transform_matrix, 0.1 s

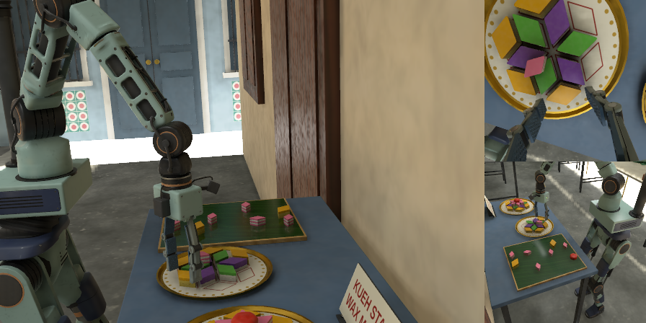R 384 -269 49, 0 0 -100, 63 -78 0, 73. Base. Camera 489 -1303 524, 3 97 -24, 100 -5 -5
matrix: 0.780 0.626 -0.004 0.384 0.626 -0.780 0.001 -0.269 -0.002 -0.003 -1.000 0.049; gripper: 0.073
base: 0.000 0.000 0.000

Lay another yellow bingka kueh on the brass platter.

matrix: 0.801 0.599 -0.004 0.384 0.599 -0.801 0.001 -0.262 -0.002 -0.003 -1.000 0.080; gripper: 0.082
